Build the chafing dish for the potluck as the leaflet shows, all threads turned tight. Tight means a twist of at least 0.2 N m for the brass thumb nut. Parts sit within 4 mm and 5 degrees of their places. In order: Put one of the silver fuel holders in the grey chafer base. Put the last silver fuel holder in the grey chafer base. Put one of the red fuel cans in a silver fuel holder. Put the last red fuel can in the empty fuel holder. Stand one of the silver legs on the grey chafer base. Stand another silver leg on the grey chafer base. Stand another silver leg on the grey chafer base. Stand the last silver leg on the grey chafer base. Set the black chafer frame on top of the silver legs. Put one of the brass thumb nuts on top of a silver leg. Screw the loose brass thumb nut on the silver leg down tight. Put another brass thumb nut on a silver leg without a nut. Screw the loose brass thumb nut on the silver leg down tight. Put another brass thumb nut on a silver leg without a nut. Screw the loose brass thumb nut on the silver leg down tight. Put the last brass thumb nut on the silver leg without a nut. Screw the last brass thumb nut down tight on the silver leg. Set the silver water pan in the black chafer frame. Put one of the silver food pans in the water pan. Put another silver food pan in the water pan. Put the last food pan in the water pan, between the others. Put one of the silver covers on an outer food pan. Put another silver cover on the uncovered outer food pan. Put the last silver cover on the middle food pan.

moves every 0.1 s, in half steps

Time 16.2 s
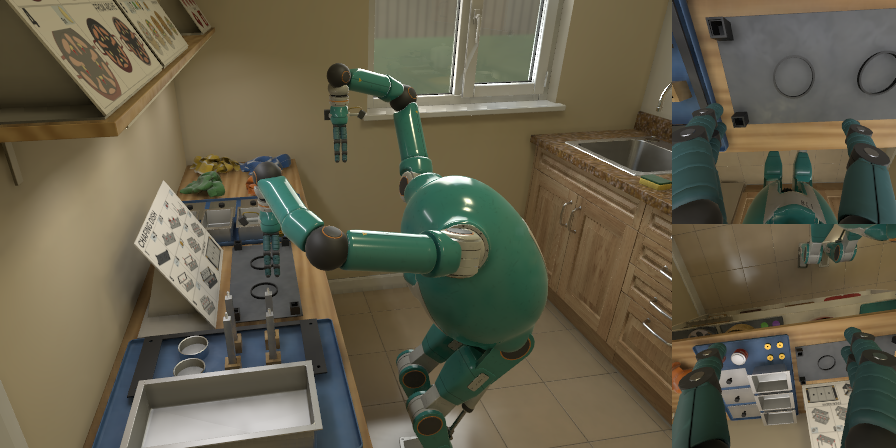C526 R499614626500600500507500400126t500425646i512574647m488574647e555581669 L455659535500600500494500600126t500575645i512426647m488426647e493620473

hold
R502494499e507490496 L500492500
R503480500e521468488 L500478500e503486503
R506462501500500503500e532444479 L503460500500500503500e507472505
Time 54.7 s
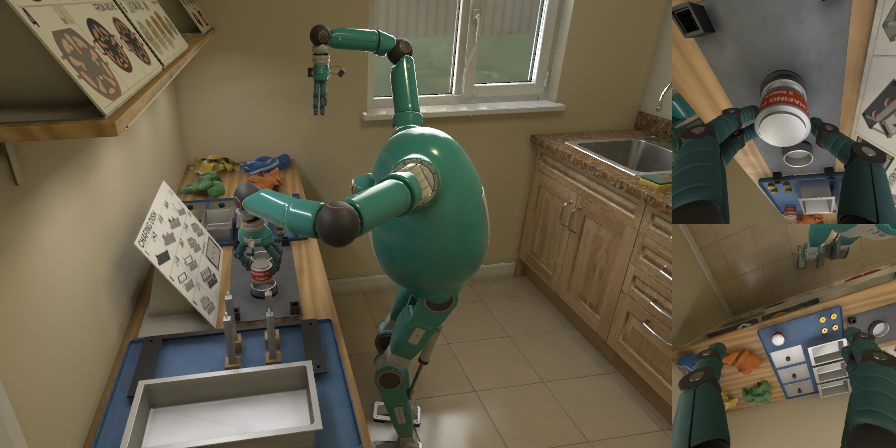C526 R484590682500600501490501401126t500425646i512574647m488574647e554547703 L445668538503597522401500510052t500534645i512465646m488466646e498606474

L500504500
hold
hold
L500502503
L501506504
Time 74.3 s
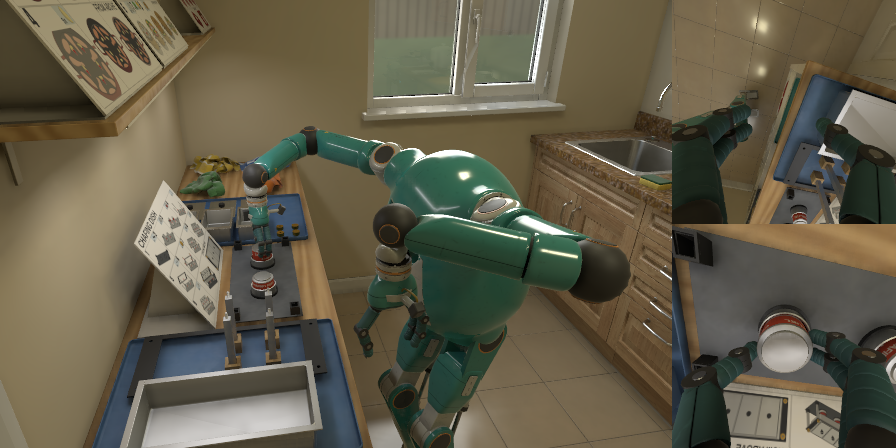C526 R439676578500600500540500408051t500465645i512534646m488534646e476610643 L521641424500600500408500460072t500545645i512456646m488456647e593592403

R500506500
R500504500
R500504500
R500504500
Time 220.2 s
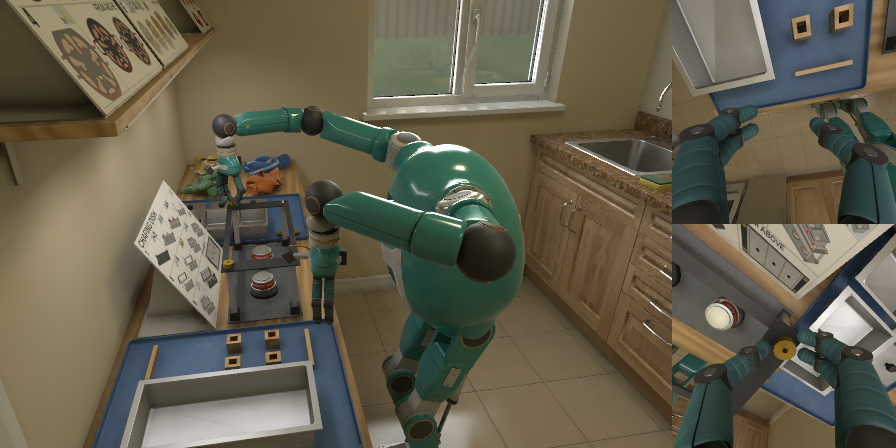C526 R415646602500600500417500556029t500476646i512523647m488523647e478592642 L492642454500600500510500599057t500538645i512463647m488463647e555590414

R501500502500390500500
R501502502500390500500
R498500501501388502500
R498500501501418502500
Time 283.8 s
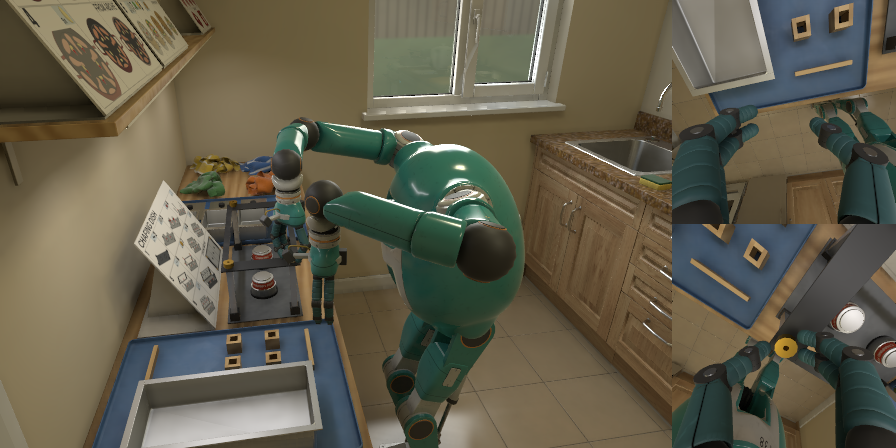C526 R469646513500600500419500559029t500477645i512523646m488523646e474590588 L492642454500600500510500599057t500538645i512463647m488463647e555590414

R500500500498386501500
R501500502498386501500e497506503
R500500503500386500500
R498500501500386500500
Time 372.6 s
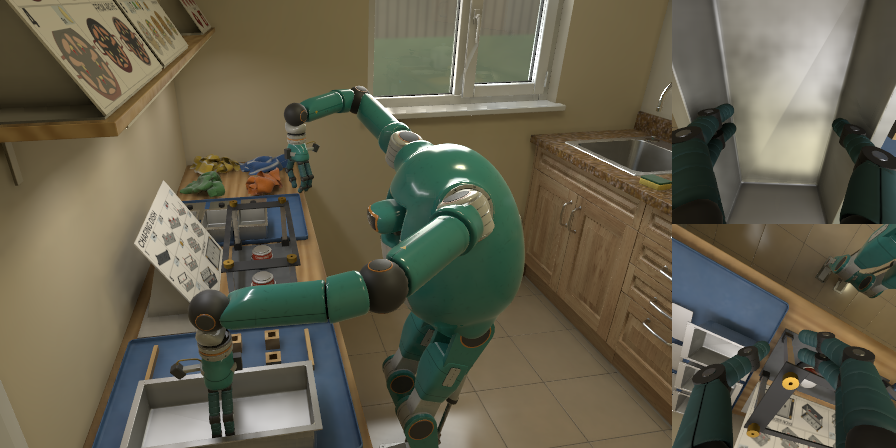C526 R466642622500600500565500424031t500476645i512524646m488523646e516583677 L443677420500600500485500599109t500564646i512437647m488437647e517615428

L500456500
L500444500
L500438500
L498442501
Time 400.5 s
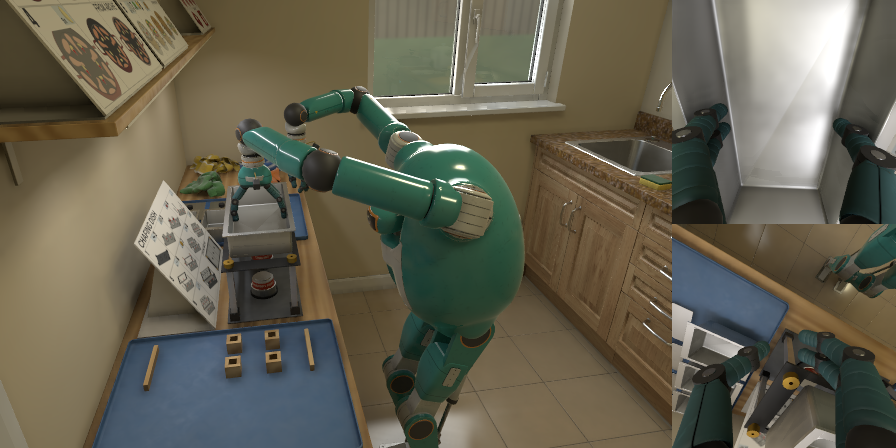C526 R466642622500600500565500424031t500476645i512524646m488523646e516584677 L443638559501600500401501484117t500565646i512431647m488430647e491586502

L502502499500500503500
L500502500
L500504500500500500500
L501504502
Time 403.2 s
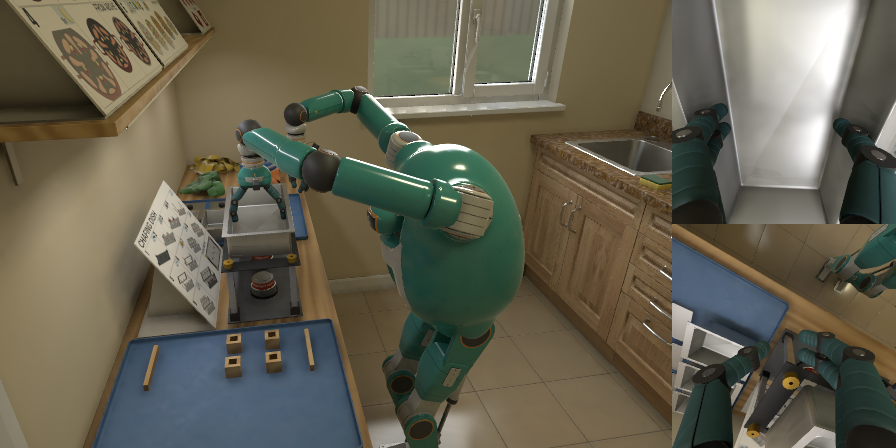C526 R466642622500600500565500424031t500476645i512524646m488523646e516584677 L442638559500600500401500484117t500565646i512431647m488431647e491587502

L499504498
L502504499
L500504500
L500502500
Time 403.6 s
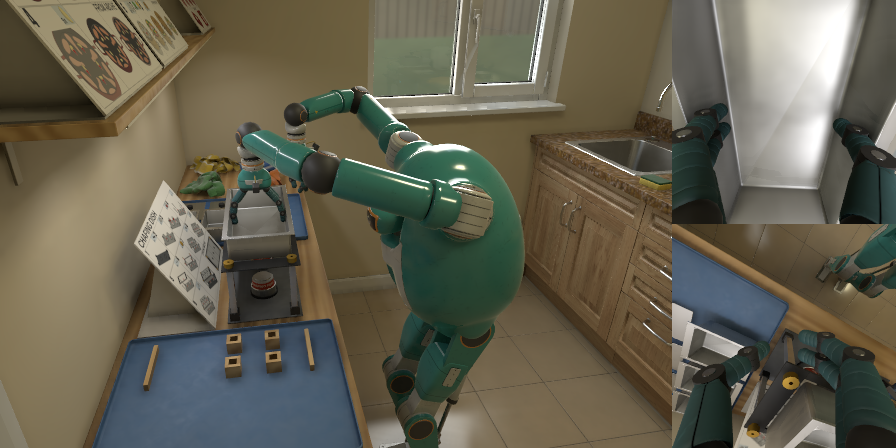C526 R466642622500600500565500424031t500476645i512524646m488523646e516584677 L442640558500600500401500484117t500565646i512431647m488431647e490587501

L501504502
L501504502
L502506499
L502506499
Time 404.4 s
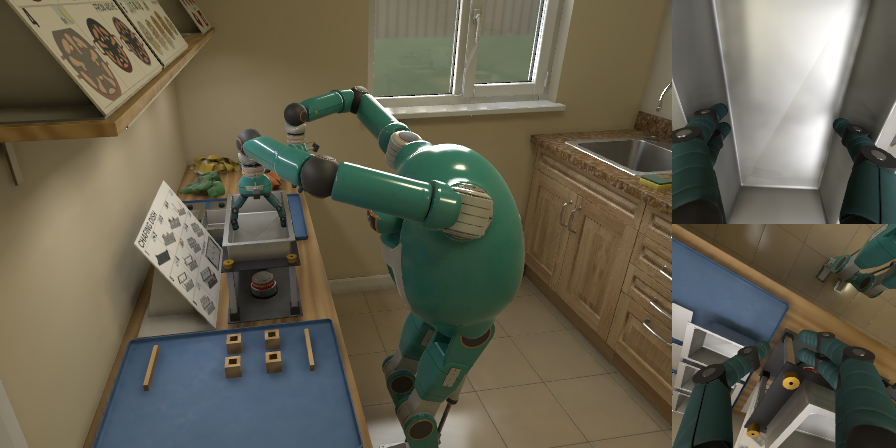C526 R466642622500600500565500424031t500476645i512524646m488523646e516584677 L442644558500600500401500484117t500565646i512431647m488431647e490590501

L501506502
L503506500
L502508499
L500508500
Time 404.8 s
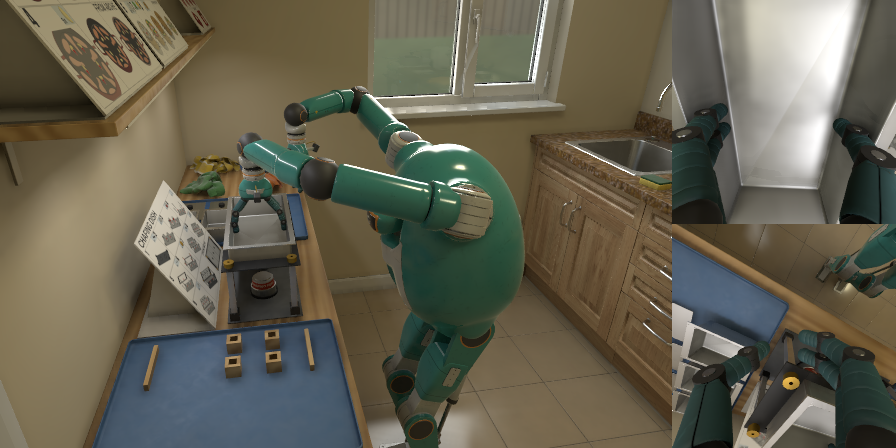C526 R466642622500600500565500424031t500476645i512524646m488523646e516584677 L442647558500600500401500484117t500565646i512431647m488431647e489591500

L500506500
L500506500
L502506499
L503508500
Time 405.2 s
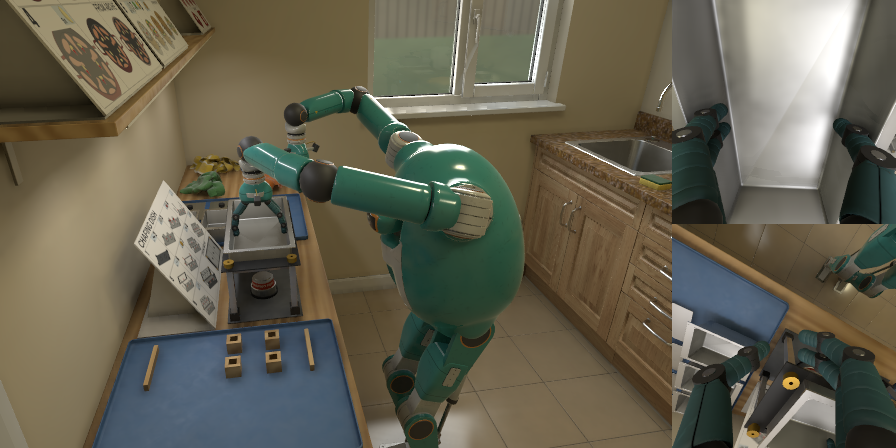C526 R466642622500600500565500424031t500476645i512524646m488523646e516584677 L442649558500600500401500484117t500565646i512431647m488431647e489592500

L500506500
L500506500
L500508500
L500508500
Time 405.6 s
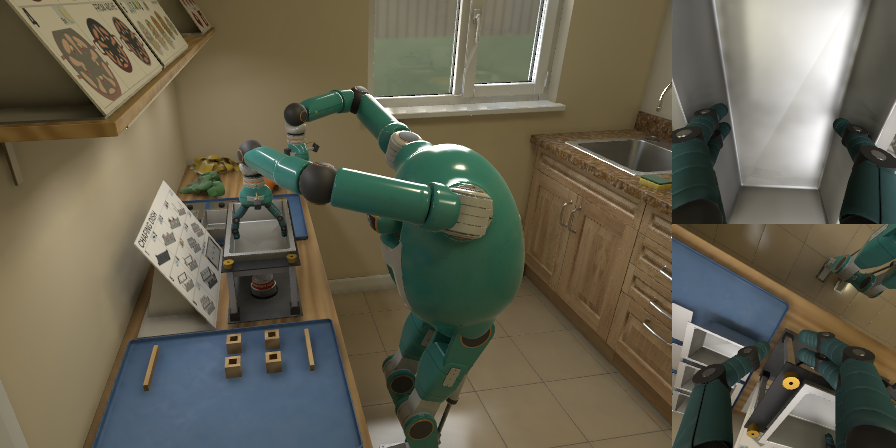C526 R466642622500600500565500424031t500476645i512524646m488523646e516584677 L442652558500600500401500484117t500565646i512431647m488431647e489593500

L501506502
L503506500
L502508499
L500506500
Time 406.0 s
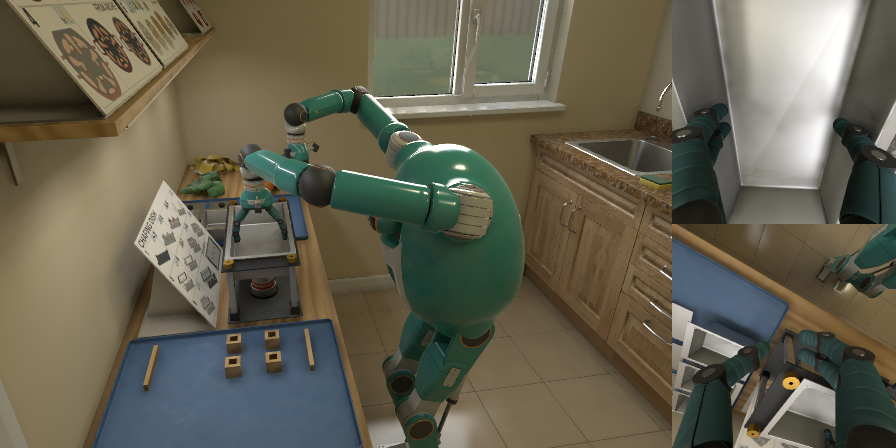C526 R466642622500600500565500424031t500476645i512524646m488523646e516584677 L442654558500600500401500484117t500565646i512431647m488431647e489595499

L500504500
L500502500
L500502500
L501502502
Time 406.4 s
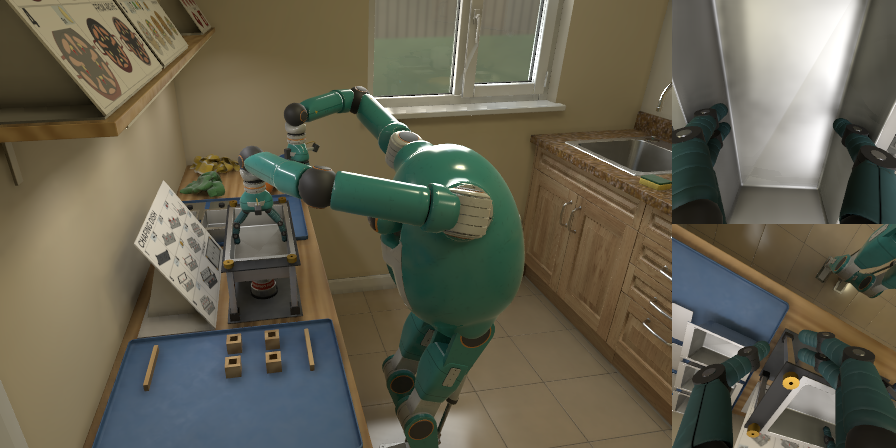C526 R466642622500600500565500424031t500476645i512524646m488523646e516584677 L442656558500600500401500484117t500565646i512431647m488431647e488595500

hold
L502500499
L502500499
hold
L500500500
hold
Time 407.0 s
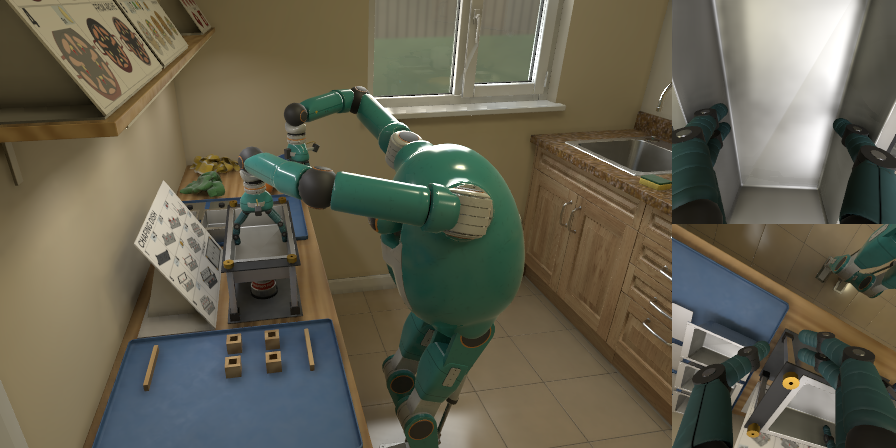C526 R466642622500600500565500424031t500476645i512524646m488523646e516584677 L442656558500600500401500484117t500565646i512431647m488431647e488596500

L500496500
hold
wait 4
R493500504500486500500t500493500i500506500m500507500 Lt500501500i500506500m500506500
R482500507500472500500t500485500i500515500m500516500 Lt500499500i500511500m500511500
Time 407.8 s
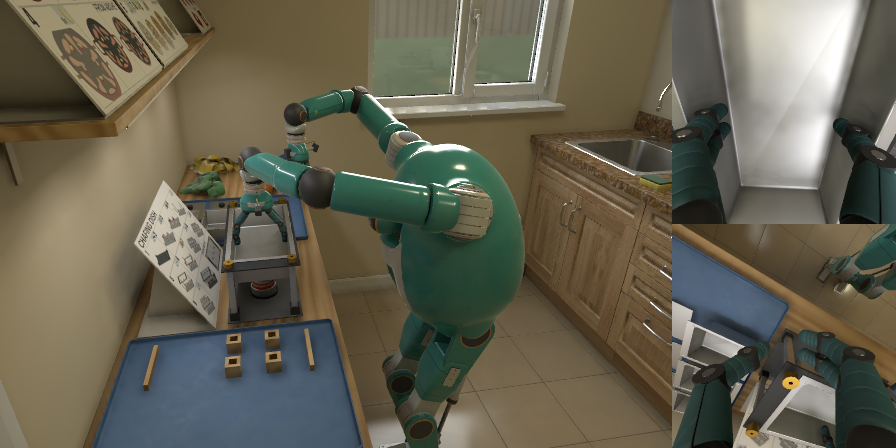C526 R465642622500600500568500427033t500475645i512525646m488524646e516584677 L442656558500600500401500484117t500565646i512431647m488431647e488596499

R475502510500458500500t500477500i500522500m500523500 L500494500
R467504514500446500500t500475500i500525500m500526500 L500494500t500497500i500505500m500505500
R461506516501438502500 L500488500i500503500m500503500
R459508516501432502500 L500472500t500498500
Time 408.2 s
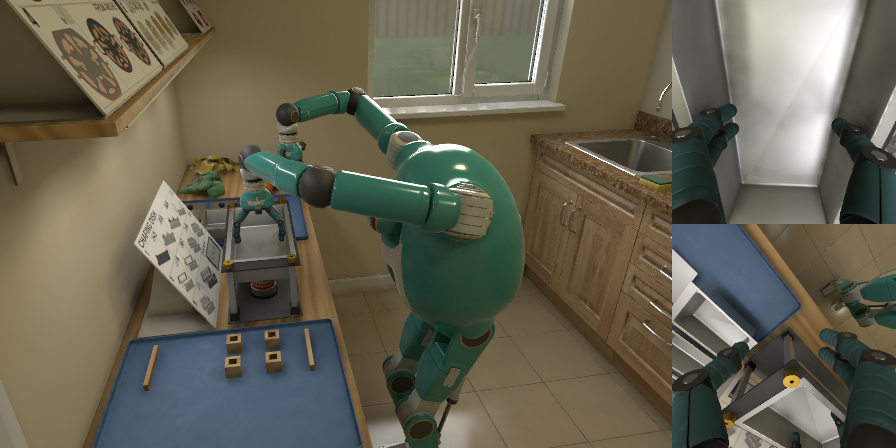C526 R458643625500600500590500457084t500449645i512550647m488550647e513585676 L442654558500600500401500484105t500563646i512441647m488440647e489595500

R459510516500430500500m500504500 L500448500t500498500
R460512517498430501500 L503430495t500501500
R459514516500430503500 L511428473t500488501i500510501m500510501
R459516516501430502500e482504491 L524438447t500498500i500500499m500501500
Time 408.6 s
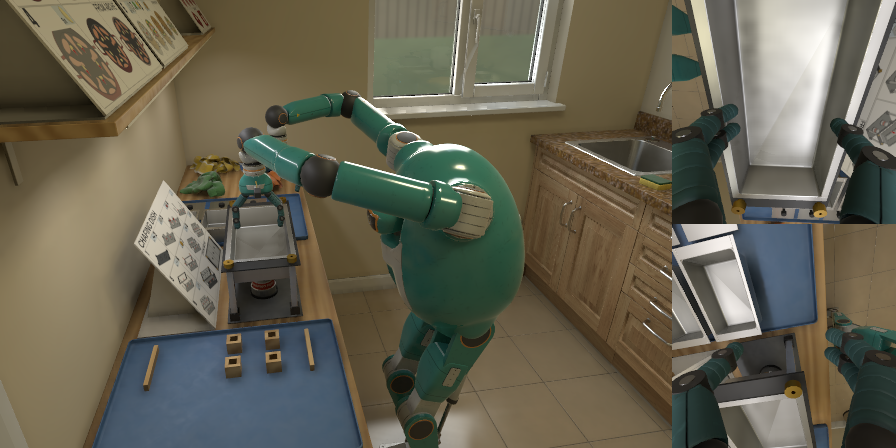C526 R449646628500600499600500509091t500445645i512553647m488554647e509587674 L443641556500600500401500484100t500561646i512443647m488443647e490588497

R459518516501430502500e480504488 L535464422t500492501i500505501m500505501
R459520516501430502500e481506490 L542488409t500504499i500495499m500495499
R459524516500430503500 L545498406500500500500t500503499
R457528517500430503500 L545502406
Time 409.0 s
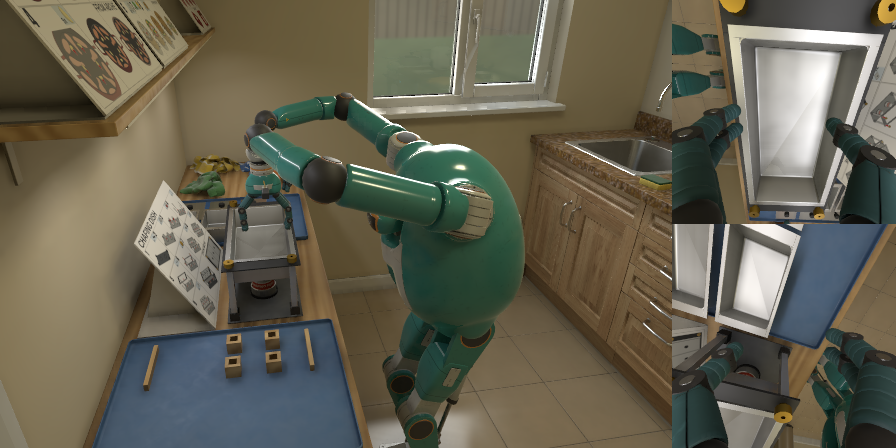C526 R440651632500600500582500558091t500445645i512553647m488554647e504588671 L452637538499600500401499484097t500558646i512444647m488444647e493583475

R458526519501430502500 L545498406i500498500m500498500
R460530517501430502500 L545502404
R459532516500432500500 L545502404
R459534516500432500500 L545502404
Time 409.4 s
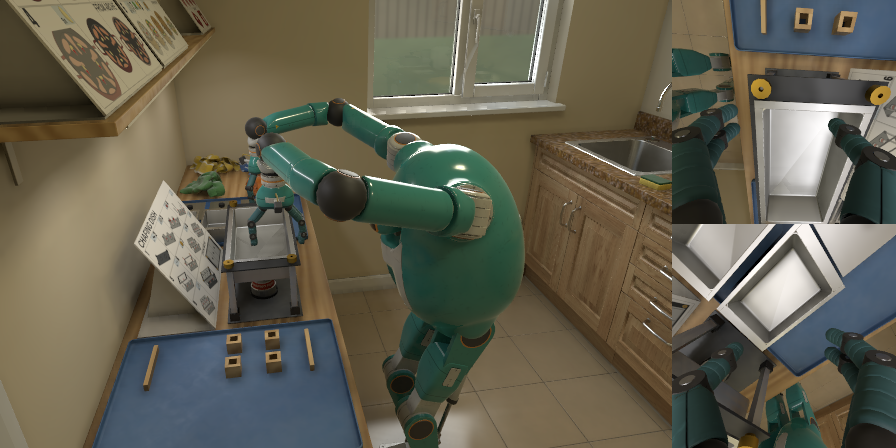C526 R431657636501600500542500591091t500445645i512553647m488554647e498593668 L462637517499600500401499484100t500559645i512442647m488442647e502583453

R465532514500438503500 L545504406
R469530513500446503500 L545506406e564496424
R473526512501454502500 L545504406
R479522509501464502500 L545504406
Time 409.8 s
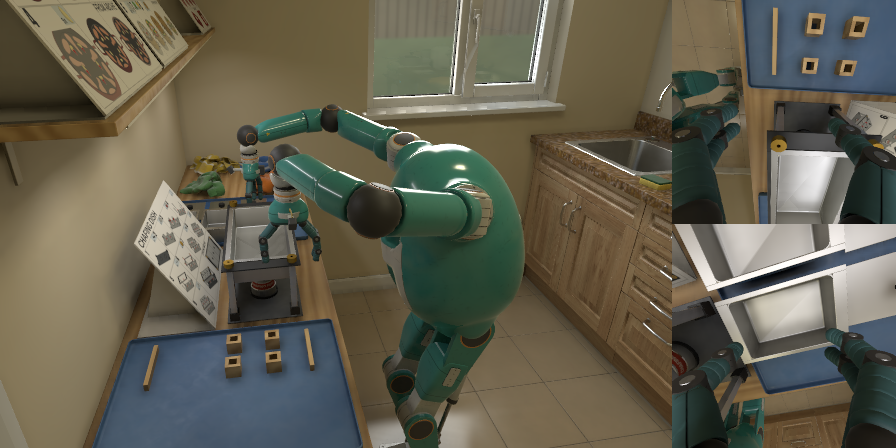C526 R424664638501600500502500600091t500445645i512553647m488554647e493597665 L472638497499600501401500484100t500559645i512442647m488442647e516582436

R482518507501472502500 L545506404497500500500
R488512505500480500500 L545506404
R494506502500488500500 L543506408
L543506410
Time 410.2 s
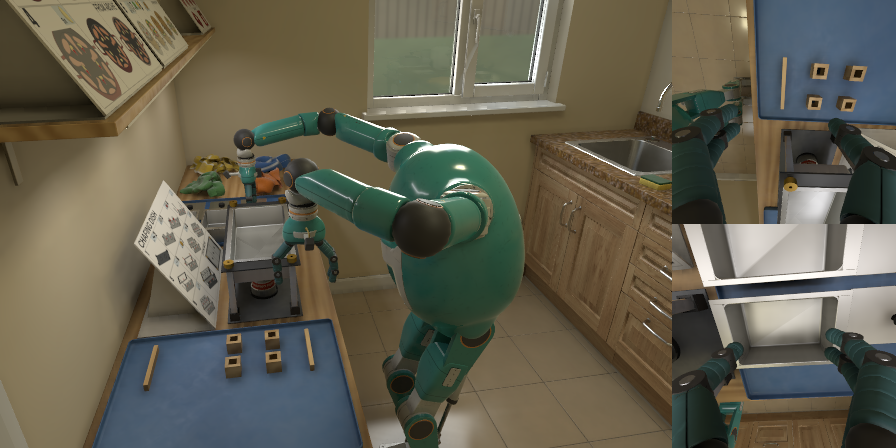C526 R421667640501600500486500599091t500445645i512553647m488554647e492599663 L482639476499600500401499484100t500559645i512442647m488442647e534584422

L539506419
L536506427
L529504440
L523502450
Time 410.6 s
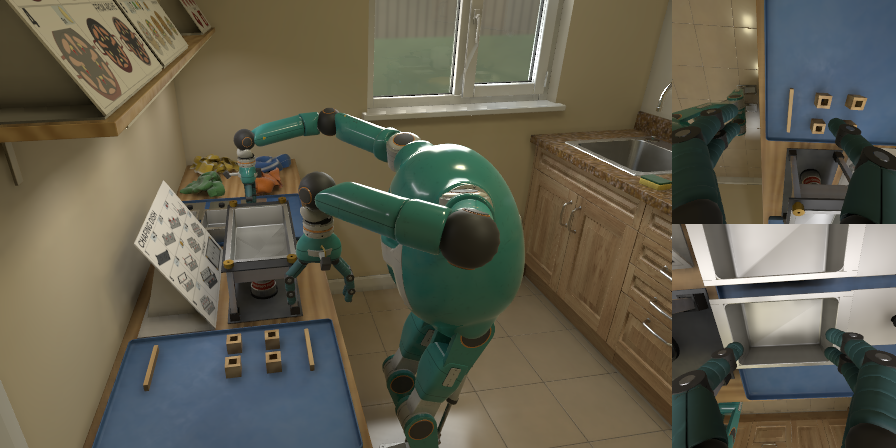C526 R421667639500600500485500599091t500445645i512553647m488554647e492599663 L489640460499600500401499484100t500559645i512442647m488442647e551585416

L518504462
L513502471
L507502486
L502500496
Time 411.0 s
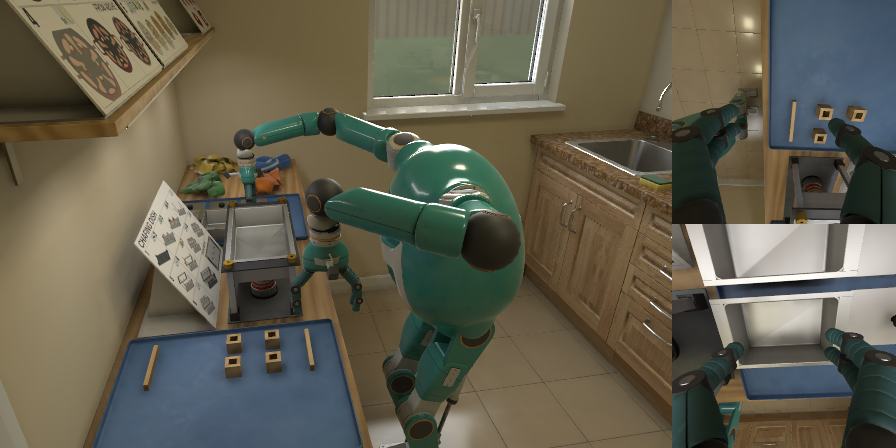C526 R421666639500600500485500599091t500445645i512553647m488554647e492599664 L492641454499600500401499484100t500559645i512442647m488442647e557585415

hold
hold
R500514500
R497530500
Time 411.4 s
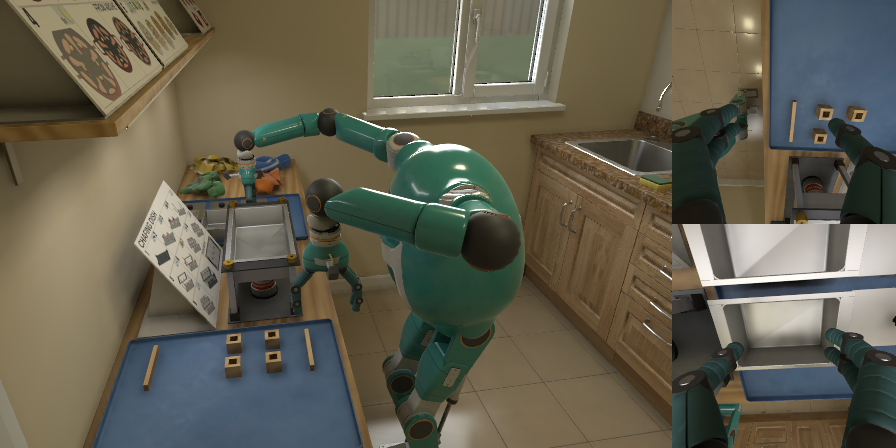C526 R421668639500600500485500599091t500445645i512553647m488554647e491599664 L492641454499600500401499484100t500559645i512442647m488442647e557585415

R497544500 L500500500
R499548498
R500544500
R500536500
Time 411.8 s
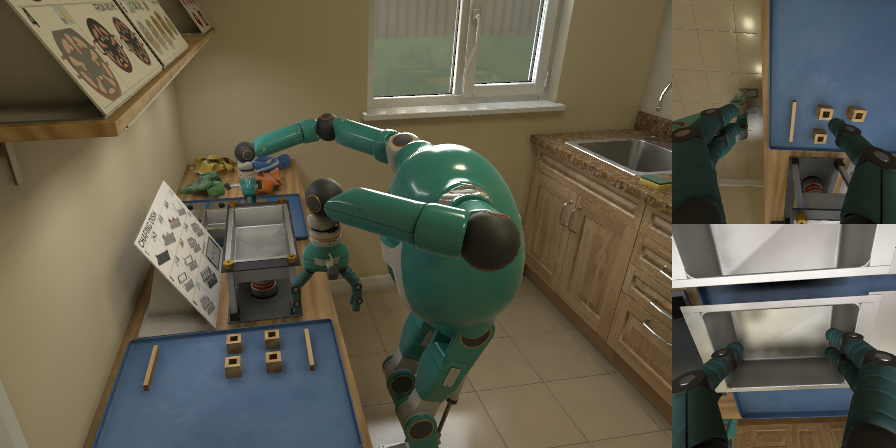C526 R421678639500600500485500599091t500445645i512553647m488554647e490604663 L492641454499600500401499484100t500559645i512442647m488442647e557585415

R500528500e497504497
R500522500
R498510501
hold
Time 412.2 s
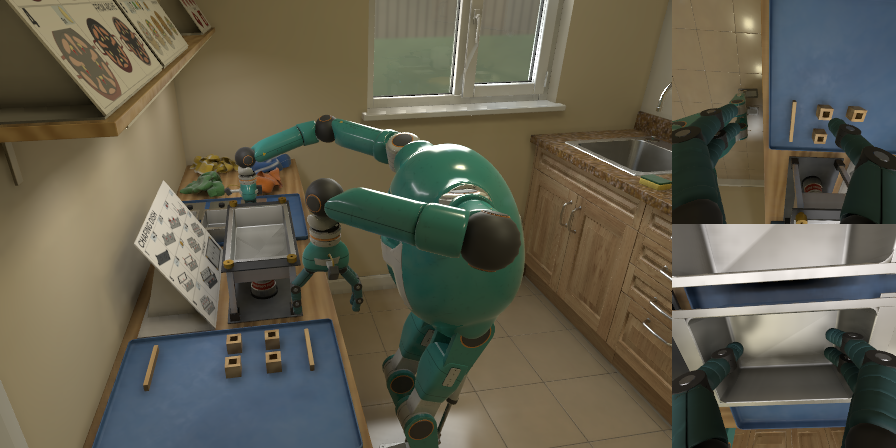C526 R421682639500600500485500599091t500445645i512553647m488554647e490605662 L492641454499600500401499484100t500559645i512442647m488442647e557585415

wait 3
Rt500503502i500501501m500501501
Rt500500502i500509499m500509499
Rt500498501i500511498m500511498
Rt500495500i500511498m500511498
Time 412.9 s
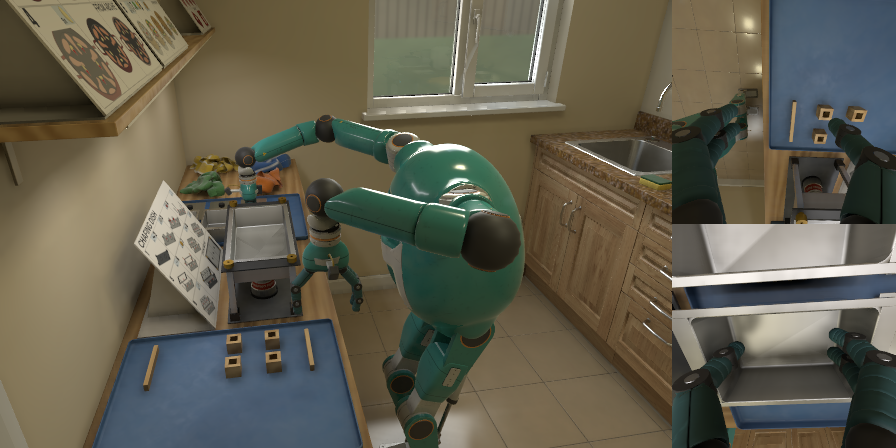C526 R421682639500600500485500599097t500445647i512559646m488560646e490605662 L492641454499600500401499484100t500559645i512442647m488442647e557585415

Rt500494499i500508498m500509498
Rt500493499i500508498m500508498
Rt500491498i500510497m500510497
Rt500488498i500511497m500511497
Rt500486497
Ri500511497
Rm500511496
hold
R500498500
R500484500
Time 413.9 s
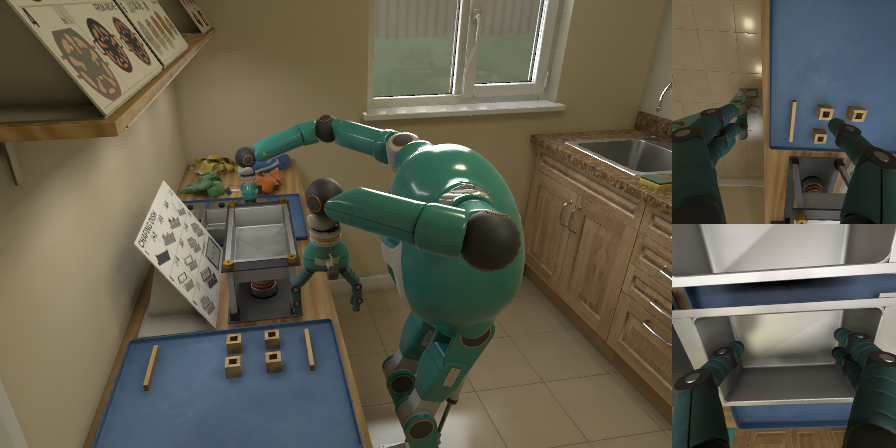C526 R421681639501600500485500599100t500445647i512562646m488563646e490605662 L492641454499600500401499484100t500559645i512442647m488442647e557585415

R500462500
R502438499
R500420497
R502406499
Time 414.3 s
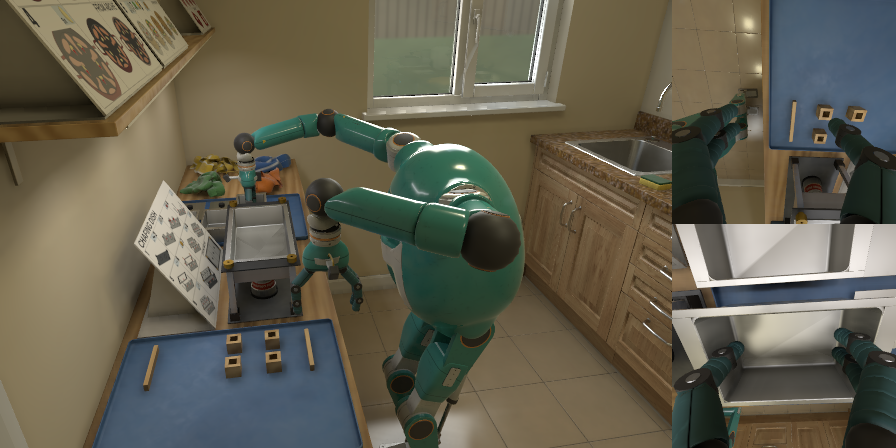C526 R421667639500600500485500599100t500445647i512562646m488563646e491600663 L492641454499600500401499484100t500559645i512442647m488442647e557585415

R500396500
R502392496500498500500
R502392490500496500500
R505394481500492500500
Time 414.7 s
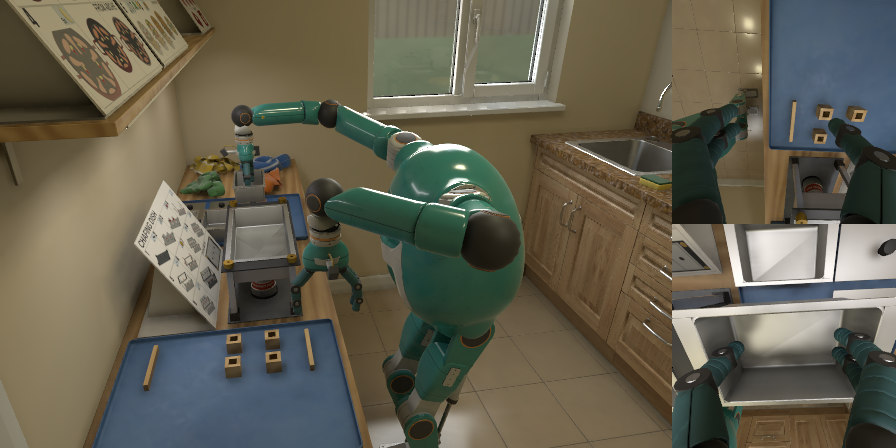C526 R421644638500600500484500599100t500445647i512562646m488563646e492592662 L492641454499600500401499484100t500559645i512442647m488442647e557585415

R508400465500484500500
R513414443502476499500e491462474
R519430425502468499500
R522450410500462500500
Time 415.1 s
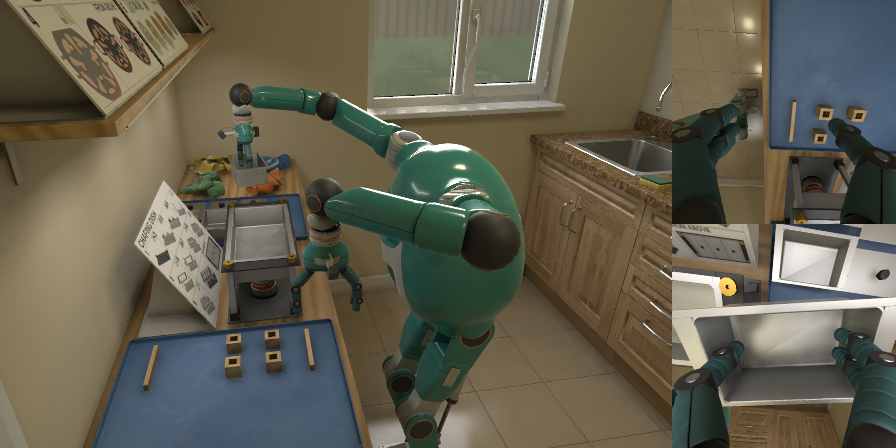C526 R425626625500600500464500593100t500445647i512562646m488563646e491584658 L492641454499600500401499484100t500559645i512442647m488442647e557585415

R523470401499458498500
R524486397499456498500
R525496394500456500500
R525502394500456500500
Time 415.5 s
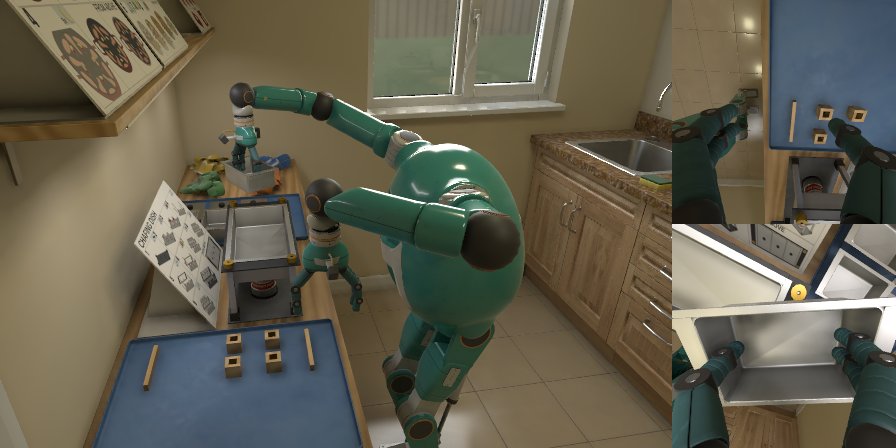C526 R430624602500600500436500576100t500445647i512562646m488563646e486583650 L492641454499600500401499484100t500559645i512442647m488442647e557585415

R525502394500456500500e475494453
R525504394500456500500e474494449
R525504394500454500500e473498445
R526508396499456498500e473500439
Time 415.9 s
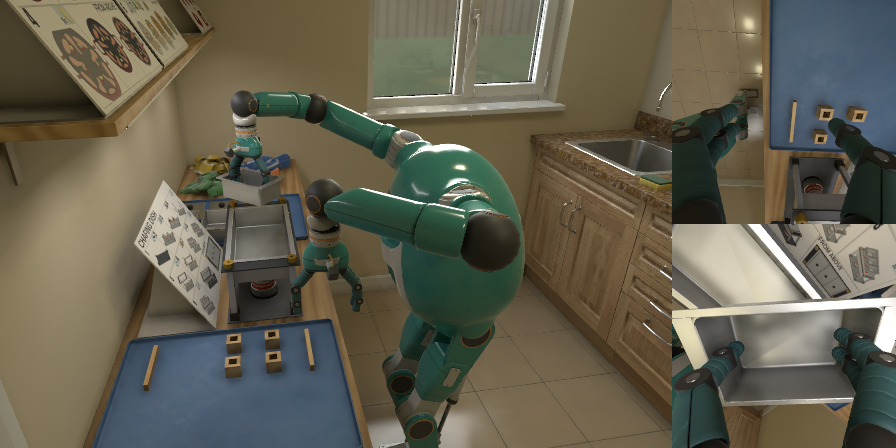C526 R435625579500600501414500550100t500445647i512562646m488563646e480582639 L492641454500600500401500484100t500559645i512442647m488442647e557586415

R525504394500456500500
R525508394500456500500
R525514394500456500500
R523510399498456501500
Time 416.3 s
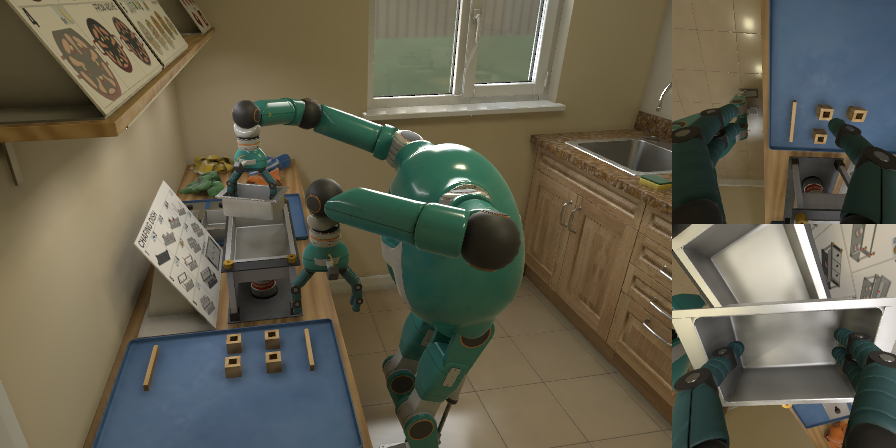C526 R441627556500600501402500519100t500445647i512562646m488563646e475583623 L492641454499600500401500484100t500559645i512442647m488442647e557585415

R524508400498456501500
R523510409500462500500
R519514419500466500500
R515522439497474500500
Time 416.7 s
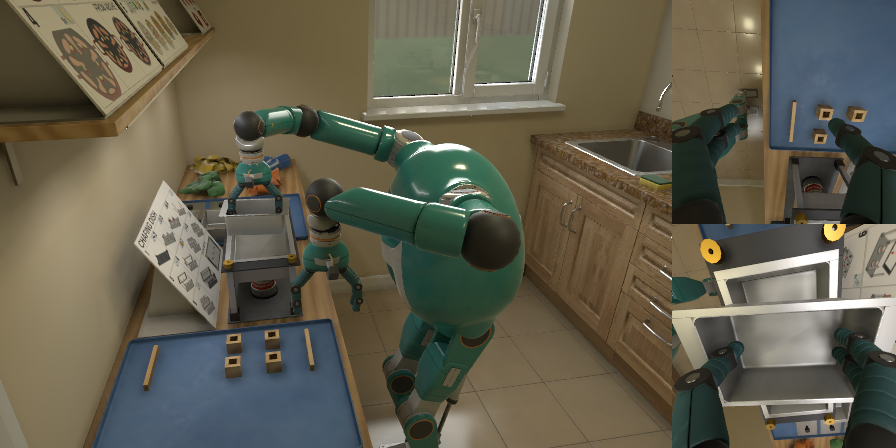C526 R445630537500600501400500491100t500445647i512562646m488563646e473584607 L492641454499600500401499484100t500559645i512442647m488442647e557585415

R510530458498482501500
R505532478500490500500
R502528490
R500516497
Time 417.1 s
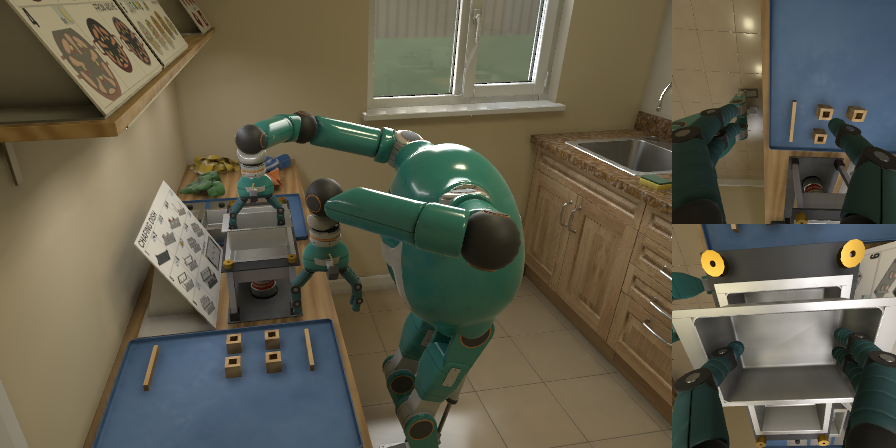C526 R447637533500600500401501484100t500445647i512562646m488563646e472588602 L492641454499600500401499484100t500559645i512442647m488442647e557585415

R500504500
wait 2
R500500500
R500504497
R502506496
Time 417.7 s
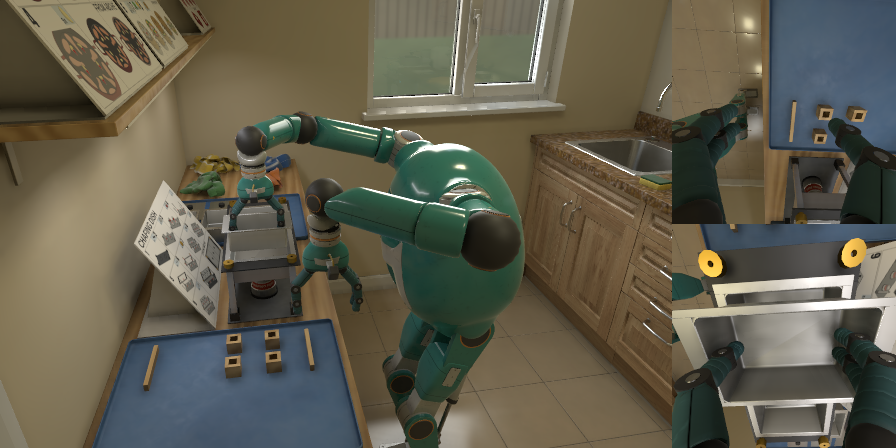C526 R447638532500600500401500484100t500445647i512562646m488563646e472588602 L492641454499600500401499484100t500559645i512442647m488442647e557585415

R503506495
R503504495
R503504495
R502506496499500498500
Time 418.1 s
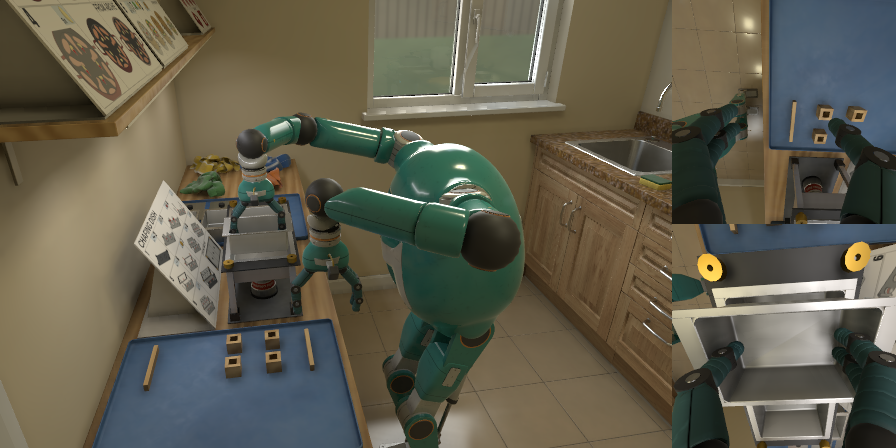C526 R447639531500600500401500485100t500445647i512562646m488563646e472589601 L492641454499600500401499484100t500559645i512442647m488442647e557585415

R502508499
R500506500
R500506500
R500506500
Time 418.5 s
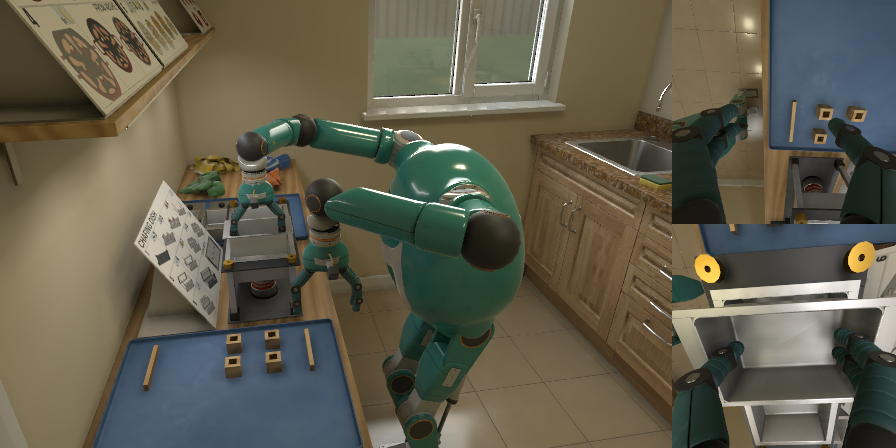C526 R447641531501600500401501485100t500445647i512562646m488563646e472590601 L492641454499600500401499484100t500559645i512442647m488442647e557585415

R500508500
R500508500
R502508499
R502508499
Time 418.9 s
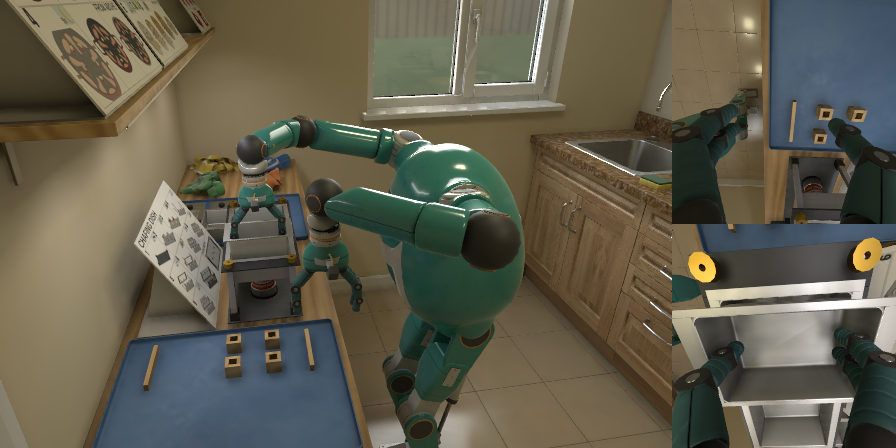C526 R447643531501600500401501484100t500445647i512562646m488563646e471591601 L492641454499600500401499484100t500559645i512442647m488442647e557585415

R500510500e500498503
R500512500
R500510500
R500508500
